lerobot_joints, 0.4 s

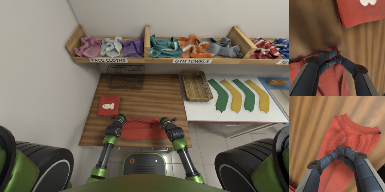R joints -15 -31 120 11 -34 157, 376 -141 847, 29 0 -96, -84 -49 -25, 0, tips 0 -4 146, 12 7 147, -12 7 147. L joints -8 -26 107 16 -20 154, 432 168 810, 40 0 -92, 87 -33 38, 0, tips 0 5 145, 12 -8 146, -12 -7 146. Torso joints 687. Base. Head 0 57. Camera 101 0 1680, 54 0 -84, 0 -100 0
{"right_j1.pos": -14.9, "right_j2.pos": -31.3, "right_j3.pos": 119.9, "right_j4.pos": 10.8, "right_j5.pos": -34.4, "right_j6.pos": 156.7, "right_grip.pos": 0, "right_thumb_x.pos": 0.0, "right_thumb_y.pos": -3.8, "right_thumb_z.pos": 145.9, "right_index_x.pos": 11.5, "right_index_y.pos": 7.4, "right_index_z.pos": 146.9, "right_middle_x.pos": -11.5, "right_middle_y.pos": 7.4, "right_middle_z.pos": 146.8, "left_j1.pos": -8.1, "left_j2.pos": -25.9, "left_j3.pos": 107.5, "left_j4.pos": 15.8, "left_j5.pos": -19.8, "left_j6.pos": 154.0, "left_grip.pos": 0, "left_thumb_x.pos": 0.0, "left_thumb_y.pos": 5.1, "left_thumb_z.pos": 145.3, "left_index_x.pos": 11.5, "left_index_y.pos": -7.8, "left_index_z.pos": 145.8, "left_middle_x.pos": -11.5, "left_middle_y.pos": -6.8, "left_middle_z.pos": 145.8, "t1.pos": 687.3, "forward.pos": 0.0, "left.pos": 0.0, "turn_left.pos": 0.0, "pan.pos": 0.0, "tilt.pos": 57.2}

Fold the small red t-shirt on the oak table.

{"right_j1.pos": -15.3, "right_j2.pos": -33.7, "right_j3.pos": 115.7, "right_j4.pos": 18.5, "right_j5.pos": -27.3, "right_j6.pos": 145.2, "right_grip.pos": 0, "right_thumb_x.pos": 0.0, "right_thumb_y.pos": 27.8, "right_thumb_z.pos": 124.1, "right_index_x.pos": 11.5, "right_index_y.pos": -18.3, "right_index_z.pos": 133.2, "right_middle_x.pos": -11.5, "right_middle_y.pos": -17.3, "right_middle_z.pos": 133.3, "left_j1.pos": -8.5, "left_j2.pos": -27.3, "left_j3.pos": 104.9, "left_j4.pos": 22.8, "left_j5.pos": -12.3, "left_j6.pos": 146.6, "left_grip.pos": 0, "left_thumb_x.pos": 0.0, "left_thumb_y.pos": -24.8, "left_thumb_z.pos": 124.5, "left_index_x.pos": 11.5, "left_index_y.pos": 15.1, "left_index_z.pos": 133.7, "left_middle_x.pos": -11.5, "left_middle_y.pos": 16.2, "left_middle_z.pos": 133.0, "t1.pos": 687.3, "forward.pos": 0.1, "left.pos": 0.0, "turn_left.pos": 0.0, "pan.pos": 0.0, "tilt.pos": 57.2}
